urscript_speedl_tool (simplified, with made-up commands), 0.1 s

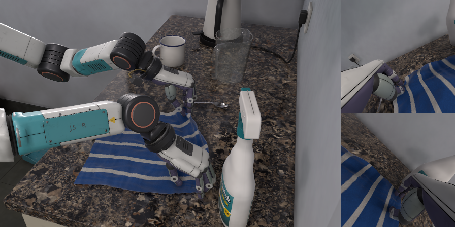R 49 559 512, 2 100 0, 99 -2 -15, 32, tips 15 22 121, 21 67 123, 4 72 123, -13 72 119, -28 73 108. L 47 521 737, 24 97 -10, -97 23 -10, 0, tips 15 -40 123, 21 -55 121, 4 -51 124, -12 -48 120, -28 -50 106. Camera 574, 0 59 81, 100 -1 0

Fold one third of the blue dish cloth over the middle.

right: speedl(in_tool([-0.005, -0.006, 0.005, 0.00, 0.00, 0.00]), a=5)
right: rq_move(185)
right: set_thumb([0.000, 0.000, 0.000])
right: set_index([0.000, 0.000, 0.000])
right: set_middle([0.000, -0.020, 0.000])
right: set_ring([0.000, -0.018, 0.000])
right: set_little([0.000, 0.000, 0.000])
left: speedl(in_tool([0.000, 0.000, 0.000, 0.00, 0.00, 0.00]), a=5)
left: rq_move(255)
left: set_thumb([0.000, 0.000, 0.000])
left: set_index([-0.001, 0.012, -0.013])
left: set_middle([0.000, 0.000, 0.000])
left: set_ring([0.000, 0.000, 0.000])
left: set_little([0.000, 0.000, 0.000])
